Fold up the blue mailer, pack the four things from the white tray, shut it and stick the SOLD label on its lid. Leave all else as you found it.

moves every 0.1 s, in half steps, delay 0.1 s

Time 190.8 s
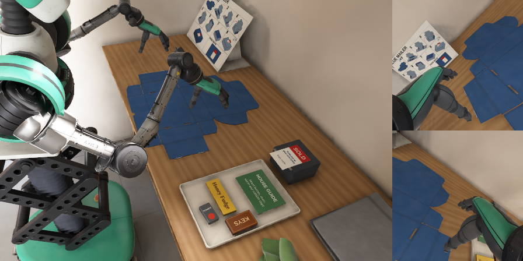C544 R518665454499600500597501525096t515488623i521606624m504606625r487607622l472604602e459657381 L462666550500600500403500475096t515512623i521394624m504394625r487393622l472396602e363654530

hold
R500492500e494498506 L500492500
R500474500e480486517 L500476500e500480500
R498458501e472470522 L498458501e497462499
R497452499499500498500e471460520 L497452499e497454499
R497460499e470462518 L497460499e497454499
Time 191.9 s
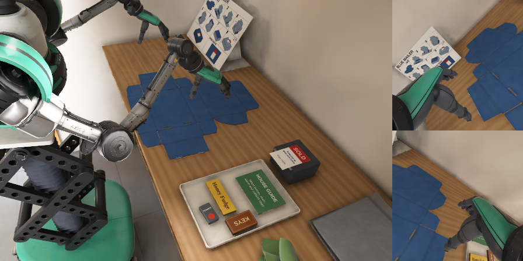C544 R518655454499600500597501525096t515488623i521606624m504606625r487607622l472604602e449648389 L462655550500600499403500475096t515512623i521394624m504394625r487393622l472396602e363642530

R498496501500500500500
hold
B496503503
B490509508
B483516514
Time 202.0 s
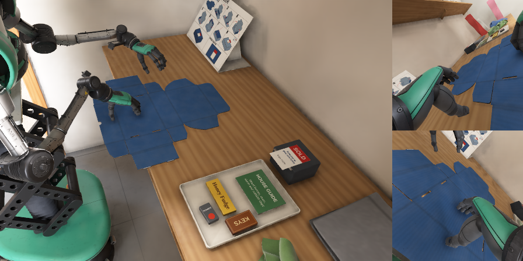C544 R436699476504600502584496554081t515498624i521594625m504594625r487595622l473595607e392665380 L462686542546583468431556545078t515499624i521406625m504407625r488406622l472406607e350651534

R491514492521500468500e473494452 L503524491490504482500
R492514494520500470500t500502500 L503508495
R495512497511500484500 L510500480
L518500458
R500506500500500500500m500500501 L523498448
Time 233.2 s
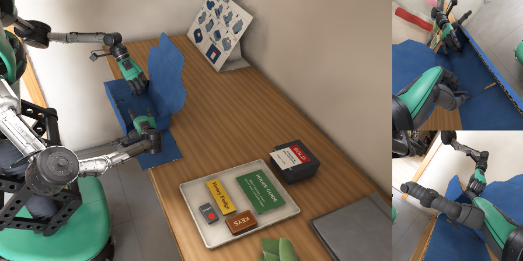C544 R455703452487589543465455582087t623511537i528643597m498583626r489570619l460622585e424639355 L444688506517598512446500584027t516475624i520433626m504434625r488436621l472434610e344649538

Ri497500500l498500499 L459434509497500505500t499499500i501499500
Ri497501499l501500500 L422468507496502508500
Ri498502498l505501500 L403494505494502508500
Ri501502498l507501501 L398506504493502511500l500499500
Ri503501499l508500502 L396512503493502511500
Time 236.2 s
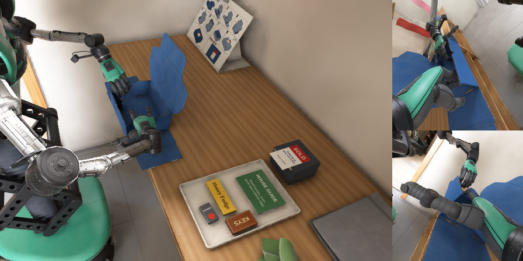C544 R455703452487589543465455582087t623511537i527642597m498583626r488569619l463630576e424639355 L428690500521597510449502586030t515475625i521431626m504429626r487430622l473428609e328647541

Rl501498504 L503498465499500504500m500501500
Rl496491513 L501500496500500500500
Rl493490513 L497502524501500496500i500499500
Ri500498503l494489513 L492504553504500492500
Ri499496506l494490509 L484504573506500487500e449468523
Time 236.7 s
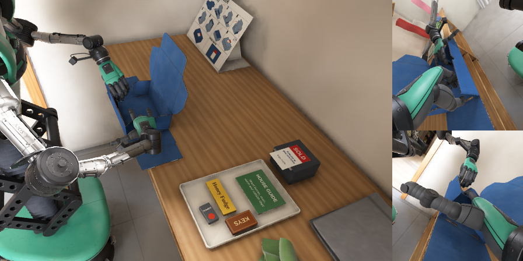C544 R455703452487589543465455582087t623511537i527643596m498583626r488569620l461622586e424639355 L428689498522597511449502586030t515475625i521430626m504430626r487430622l473428609e329648539

Ri499495506l495493506 L466504576507500483500
Rm500492500l496502497 L451506569510500480500
Ri500499501l502505495 L439508550515500474500
Ri501503496l508506494 L434508530515500470500i500501500
Ri502507492l511506494 L438510516516500472500
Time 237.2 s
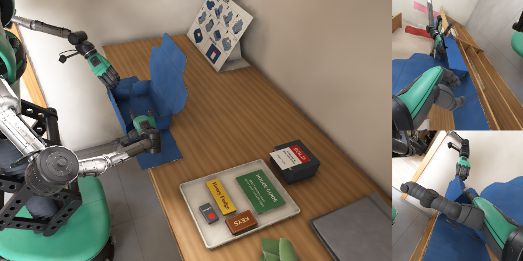C544 R455703453487589543465455583085t623511537i526641600m498582625r488568619l457619589e424639355 L415690515541589520450504586030t515475625i521430626m504430626r487430622l473428609e309633547

Ri502507491l510507491 L444510510514500472500
Ri502506492l505508490 L446510508514500472500
Ri501502496l499505493 L444510508516500472500
Ri500499501l492500501 L454508509512500479500
Ri499495506l492493509 L479506507505500490500
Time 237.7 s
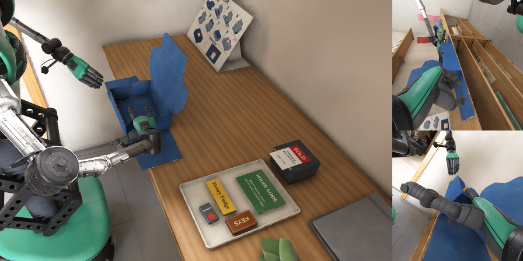C544 R455703452488589543465455582090t623511537i528649590m497583625r488569619l466629577e424639355 L400691517563572530451506587030t515475625i521431626m504430626r487430622l473428609e291615546

Ri497489513l493491511
Ri496489512m500490500l499495506 L506502504501498502500
Ri497491510m499490501l502500500
Rl503502498
Ri501499502
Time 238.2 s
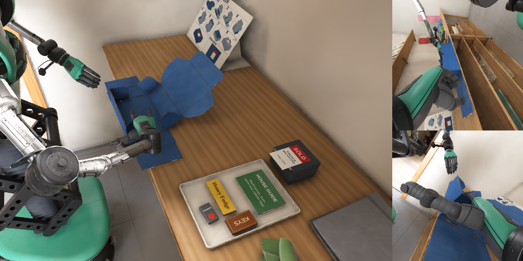C544 R455703452487589543465455582084t623511537i524637603m497583625r488569619l460622586e424639355 L398691518565570531451506587030t515475625i521431626m504430626r487430622l473428609e288614544

Ri504504496
Ri506509490
Ri506511486 L507504502
Ri504510486
Ri501505491 L505502503500500500500
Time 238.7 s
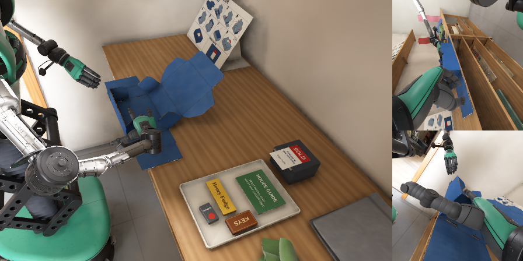C544 R455703452487589543465455582089t623511537i530648591m497583626r488569619l461623585e424639355 L399691518565570531451506587030t515475625i521431626m504430626r487430622l473428609e288614544

Ri497500499
Ri493495508
Ri490490513 L505502503
R499534496489502504500i492490512 L507496502497498503500t500503500i500497500m500498500r500497500l500498500
R499522496494502506500i496488513 L515468499488492508500m500497500l500497500
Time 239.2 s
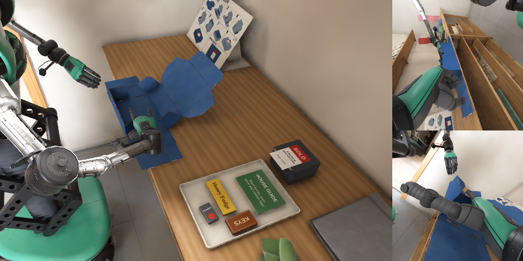C544 R455703452487589544465455582088t623511537i523645595m497583626r488569619l461623585e424639355 L399691518565570531451506587030t515475625i521431626m504430626r487430622l473428609e288614544

R496512495499502509500i502491510 L522442497480484515500t500503500
R493506485501502510500i509495506 L525430494477482518500
R491504473500504506500i513501499 L529428492475484519500
R490508470496502499500i514508490 L547434489477490520500m500500499
R489514474492500496500i510511486m500496499 L561446486482498521500
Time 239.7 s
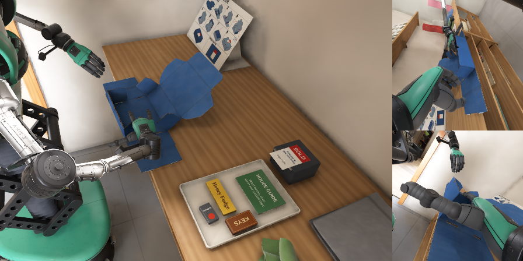C544 R454703449483587547470450581082t623511537i531638603m497578627r488567620l461623585e422639353 L405675516549584523439514578036t515479625i521428626m504428626r487427622l473425609e288615544

R492516484491498497500i502511486m500495499 L552468491489502516500
R497518491491498497500i491508489m501492499r501500500 L535490499496504512500
R497522492i487503497 L529498499500506506500
R497524492491500499500i487500500 L530498501502506506500e537522509
R497526492489498499500i487497503m501492499r501500500 L531498498500508506500e525554494
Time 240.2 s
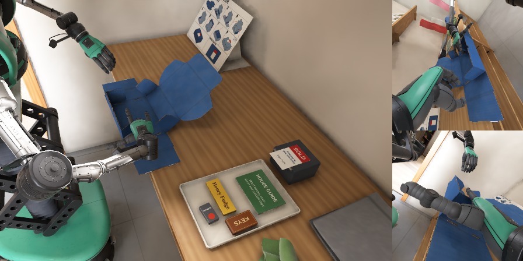C544 R453703447486588544468453583090t623511537i526651586m496582627r488570621l461623585e421638350 L415670514538591518439511578036t515479625i521428626m504428625r487427622l473425609e307610557

R499530492489498497500i492493509 L533498498497508505500e525566485
R499532492i500489514 L535498497498508507500e530568484
R497532491487500500500i511488514m500489500 L558496496500512513500e568598471
Ri511487513 L590494491500518519500e621606464
Ri511490509 L608494487497524524500e654576468
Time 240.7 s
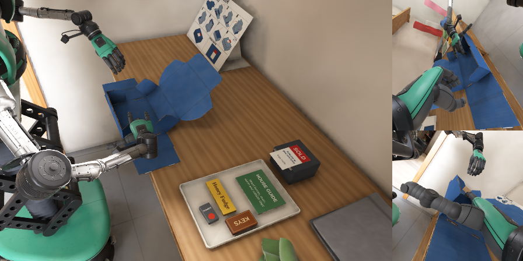C544 R453703447487590542467456584086t623511537i523640600m496583626r488571620l461623585e422637350 L426669513531594513446506584036t515479625i521428626m504428625r487427622l473425609e318629553

Ri512496503 L610496489499524523500
R499534490i511502498 L602508504501516515500
R499534490i506506494 L593526520500508506500
Ri497509491 L559524520
Ri488510488 L525510511500500500500
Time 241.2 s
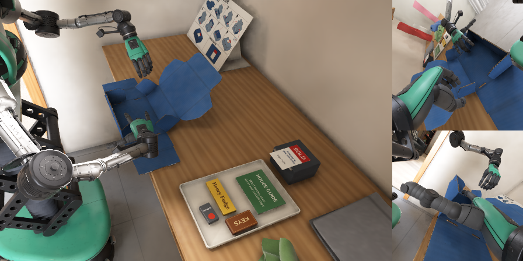C544 R453703447486590542467456584086t623511537i535642598m496583626r488570620l461623585e422637350 L452672513518598508459500591036t515479625i521428626m504428625r487427622l473425609e354640544

Ri488507491
Ri487501497
Rm501488500 L503502503
Ri499495507
R501528496489500499500i509488514 L504504499
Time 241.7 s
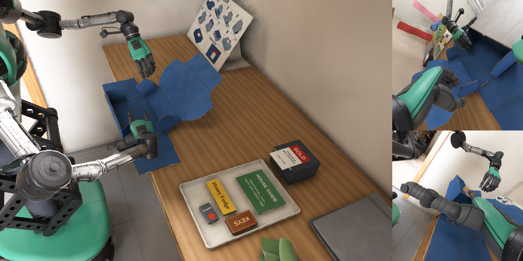C544 R453703447487590543466456583091t623511537i517649589m495584626r487572621l461623585e422637350 L453672514519598509459500591036t515479625i521428626m504428625r487427622l473425609e357640543

R504522501488500496500i511488514 L507506489
R510520505487502492500i511488513 L510508484
R513528506488502489500i511492507m500489500 L508506491
R514534504489502491500i509498502
R510536499i503505495 L504502501
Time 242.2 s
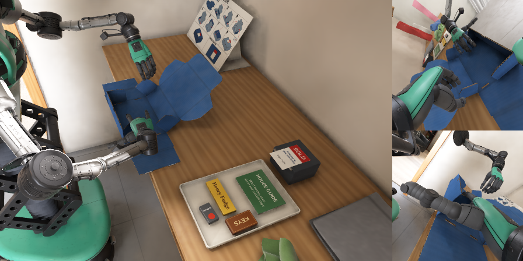C544 R454703449492591541463459584082t623511537i533635605m497580625r488569621l461623585e422637351 L454673512519598509459500591036t515479625i521428626m504428625r487427622l473425609e357640542

Ri493511489
Ri489512486
Ri488511486
Ri488507489
Ri491500498
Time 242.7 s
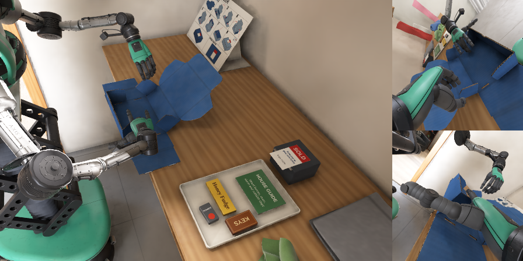C544 R455703449493591541463459583090t623511537i523650588m497582625r488570621l461623585e422637351 L454673512519598509459500591036t515479625i521428626m504428625r487427622l473425609e357640542

Ri498493510
Ri509489515
Ri511488515 L504510499
R502532493i511487514 L495534491500498500500
R496532487486504503500i511489510 L490554482
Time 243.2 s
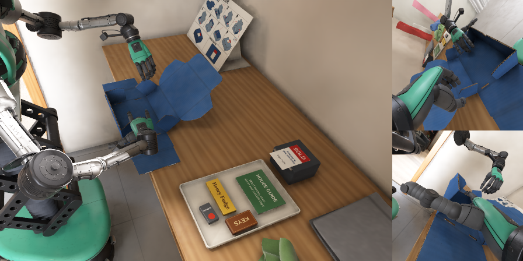C544 R455703449493591541463459583085t623511537i526640600m497581625r488569621l461623585e422637351 L454674511519598509459500591036t515479625i521428626m504428625r487427622l473425609e357641542

R490534482i510495504 L494556483501498502500
R487534481488500502500i507504495 L504544486500496500500
R488534483i499510490 L514524479500490500500
Ri490511488 L516510473500486500500
Ri488508489 L513502481
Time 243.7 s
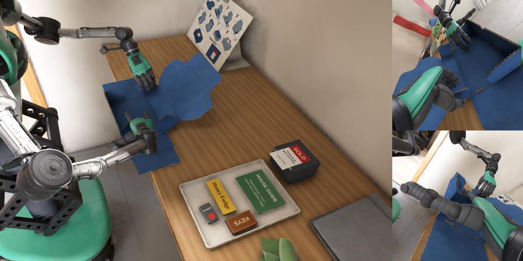C544 R454703448492592539465461585088t623511537i532644596m494583626r487569621l461623585e422636349 L454685506518598510453500589036t515479625i521428626m504428625r487427622l473425609e355645539

Ri488504492
R490534489i492504492
Ri500504493
Ri511503495
Ri513502497
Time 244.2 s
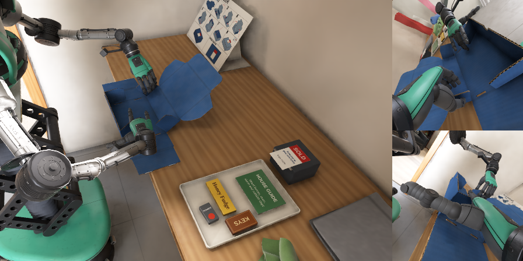C544 R454703447492592539465461585092t623511537i518651586m494584626r487570621l461623585e422636349 L455685505518598510452500587036t515479625i521428626m504428625r487427622l473425609e356646538

Ri513499501 L500500500
Ri513496505 L497500499
Ri510493509
Ri504492511
Ri495491512
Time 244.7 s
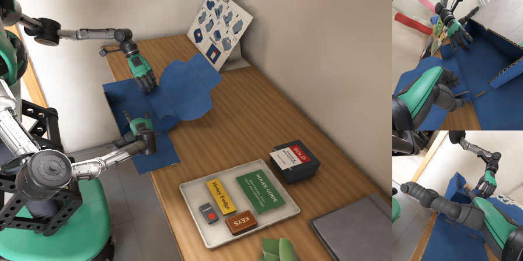C544 R454703447492592539466461585090t623511537i536648590m494584626r487569620l461623585e422636349 L454685505518598510452500587036t515479625i521428626m504428625r487427622l473425609e355646538

Ri486491512
Ri486493508
Ri487495504
Ri494504494 Lt500495500i500505500m500504500r500505500l500504500
Ri504505494 Lt500494500i500506500
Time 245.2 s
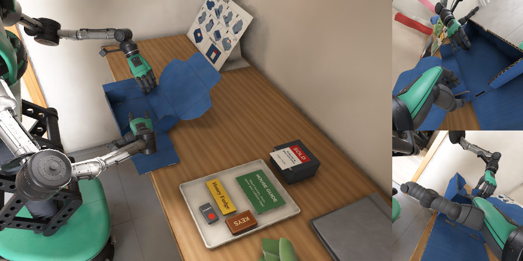C544 R454703447492592539466461585085t623511537i516639602m494583626r487569620l461623585e422636349 L454685505518598510452500587036t515479625i521428626m504428625r487427622l473425609e355646538

Ri513505495 Li500506500m500504500r500505500l500505500
Ri513505494 Lt500495500i500506500m500504500r500505500l500505500
Ri513504494 Lt500495500i500506500m500504500r500505500l500505500
Ri513503494 Lt500495500i500506500m500504501r500505500l500505500
Ri512503493 Lt500495500i500506500m500504501r500505500l500505500
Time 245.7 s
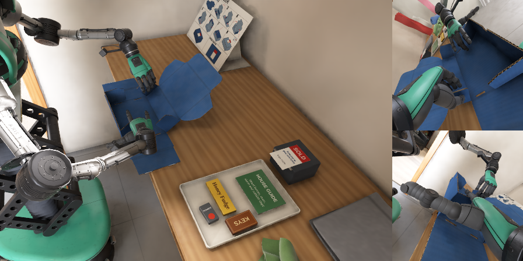C544 R454703447492592539466461585090t623511537i529648592m494583626r487569621l461623585e422636349 L454685505518598510452500587019t515471625i521438626m504435625r487436622l473433609e355646538

Ri507503493 Lt500495500i500506500m500505500r500505500l500505500
Ri497503495 Lt500495500i500506500m500506500r500505500l500505500
Ri487501499 Lt500494500i500507500m500506500r500505500l500505500
Ri487499502 Lt500494500m500506500r500505500l500505500
Ri487497505 Lt500494499i500504499m500506499r500505500l500505500
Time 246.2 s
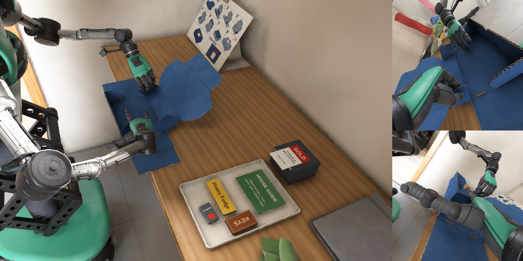C544 R454703447492592539466461585091t623511537i527650587m494584626r487569621l461623585e422636349 L454685505518598510452500587004t515464625i521446626m504442626r487443622l473441609e355646538

R490534489i491496505 Lt500499499m500506499r500505500l500505500
Ri499497504 Lt500490497i500507498m500501499r500507500l500508500
Ri510495506 Lt501482494i499511496m500502498
Ri512494507 Lt503474489i499515494m500503497r501504498
Ri512491509 Lt503474489r501505498l501502499
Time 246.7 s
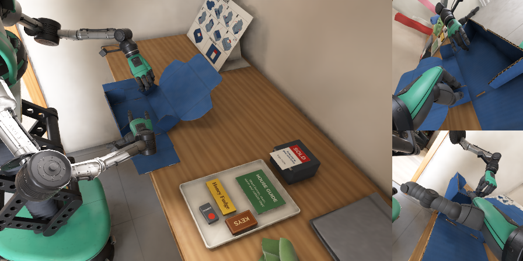C544 R454703447492592539465461585089t623511537i523645594m494584626r487570621l461623585e422636349 L454685505518598510452500588000t515463625i521449626m504448624r487450623l472450610e355646538

Ri511490510 Ll501502499
Ri510493507 Lm500502499r501504498
Ri505494506 L501502497r501505498
Ri497498503 L489510493500496500500i495514494m500502500
Ri489502499 L476516485498492501500
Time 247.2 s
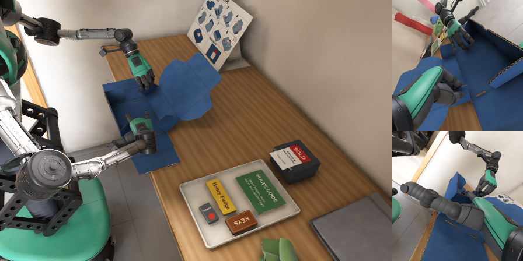C544 R454703447492592539466461586085t623511537i534638602m494583626r487569620l461623585e422636349 L454685505518598511451500587000t516462625i525450626m504449623r487450622l472451609e355645538

Ri488505496 L471524482499492503500
Ri488507491 L469528483499492503500i492516493l503501499
Ri493507490 L472534484499492503500
Ri501505493 L476536485499492503500t503475490i493518492r501504498
Ri511500499 L482540491499492503500t506476490i498518492r501505498l500499500
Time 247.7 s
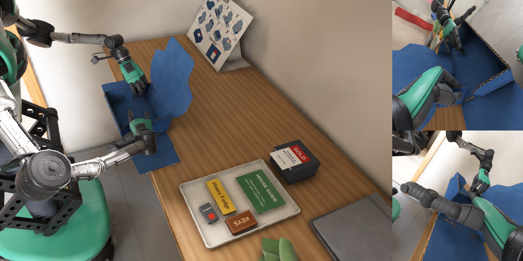C544 R454703447492592539465461585090t623511537i517648590m494585626r487570621l461623585e422636349 L446690501518598512445500583000t512461624i520447626m504448624r487451622l474451609e347648538

Ri512496505 L485542494499494503500
Ri512491511 L491540497
Ri511490511 L495538497
Ri509492508 L496542499
Ri503494507 L496550499499500504500t503476490i497515494m500502499l499500500
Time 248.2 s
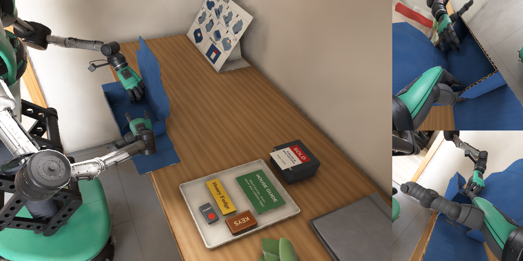C544 R453703447492592539466461585087t623511537i533642597m494583626r487569621l461623585e422636349 L444697499518598512441501581000t515461624i522448626m504449624r487453622l474450609e344650537

Ri495496506 L496542501
Ri487496505 L497542503
Ri487499502m503489501
Ri488502497
Ri495505493
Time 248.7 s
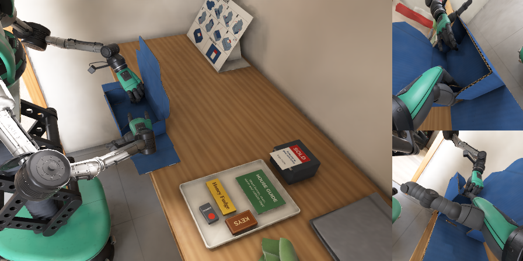C544 R453703447492592538466461586087t623511537i520641600m493584627r487568621l461623585e422636349 L444698499518598512441501581000t513462624i517449625m504450624r487453622l473450609e343650536

Ri505505494m503488500
Ri513505495
R493532492i513504494e503498501
R494518494494496506500i514503494e505496503
R494500496497496511500i514503493e505496503
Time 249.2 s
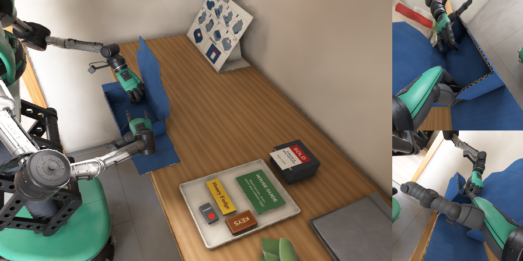C544 R453703447492592539466461586090t623511537i527648591m493584627r487568621l461623585e422635349 L444698499518598512441501581000t513462624i517449625m504450624r487453622l473450609e343650536

R499484496501496510500
R503468495504498507500i502502496
R497464492508500506500i492498505
R487470487510502505500i490496508
R477486482508502506500i492496507
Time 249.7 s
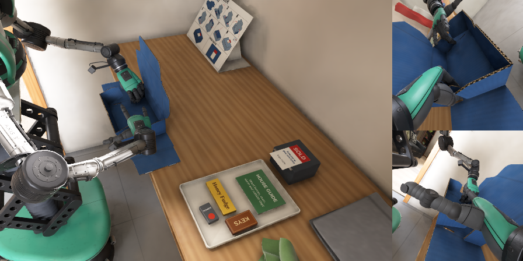C544 R451696445484589543468454583087t623511537i533649589m497576627r488566620l461623585e422633347 L444698499518598512441501581000t513462624i517450625m504450624r487453622l473450609e343650536

R470502478506500504500i496497505
R481506487i498497503
hold
R505504503i500501499
Ri500503496
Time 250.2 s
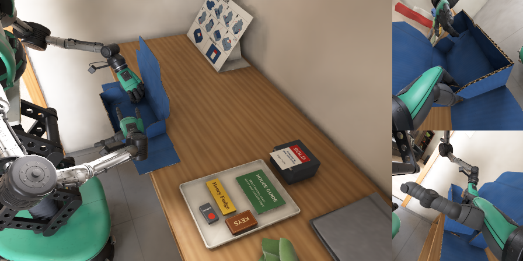C544 R445694442483587547470450581083t623511537i527643598m497576627r488566620l461623585e418631341 L444698499518598512441501581000t513462624i517450625m504450624r487453622l473450609e343650536

hold
Ri500501499
R505504503i500501498
R507506502
hold
Ri500503497
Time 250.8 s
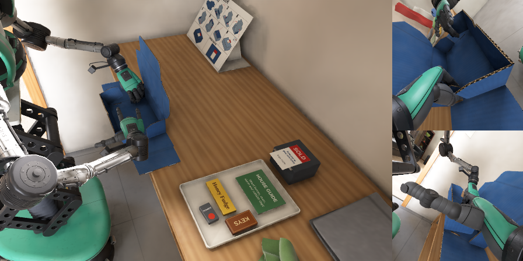C544 R446695442483587547470450581084t623511537i527643597m497576627r488566620l461623585e418632342 L444698499518598512441501581000t513462624i517450625m504450624r487453622l473450609e343650536

R505502503
Ri500502497
R505510503503498503500i500498502
R504528505510498505500
R505538509515498506500
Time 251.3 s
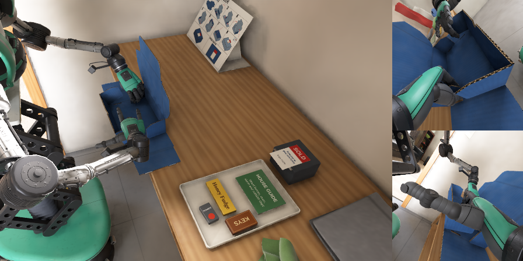C544 R446696442481586548469448580084t623511537i527645595m497576627r488566620l461623585e418632342 L444698499518598512441501581000t513462624i517450625m504450624r487453622l473450609e343650536

R513530515513498506500
R520520516510498505500
R525516517505498503500
R527514516501498502500e518508528
R526510515500498500500
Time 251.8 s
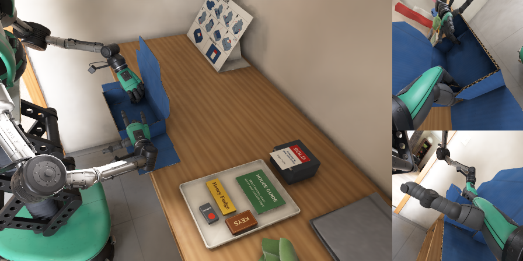C544 R449701446477580556470440574084t623511537i527644597m497576627r488566620l461623585e418640350 L444698499518598512441501581000t513462624i517450625m504450624r487453622l473450609e343650536

R526506515
R528504514
R525504511494500500500
R518506503484500495500
R511510496480500490500
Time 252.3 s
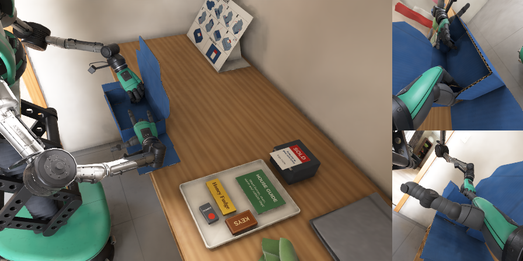C544 R455702448478582553469442575084t623511537i527644597m497576627r488566620l461623585e422641356 L444698499518598512441501581000t513462624i517450625m504450624r487453622l473450609e343650536

R509516495485500492500
R507524496490500495500i500499501
R507532496490502495500
R508536497491502497500
R506536498491502499500i501500500
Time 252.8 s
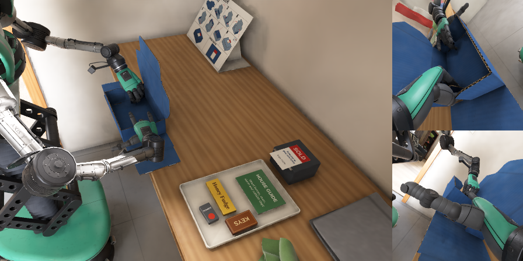C544 R456703447483587546465451580086t623511537i527643597m497581627r488569620l461623585e423639354 L444698499519598512441501581000t513462624i517449625m504450624r487453622l473450609e343650536

Ri501501499
Ri501502499
Ri500502498
L500536506t503485495i503509497m500501499r501502499
L500532506t500497500i501501500m500501500r500501500
R504536499491502499500 L499528504t500501500i499499500m500499500r500499500l500499500
L497522505t499501500m500498500r500498500l500498500
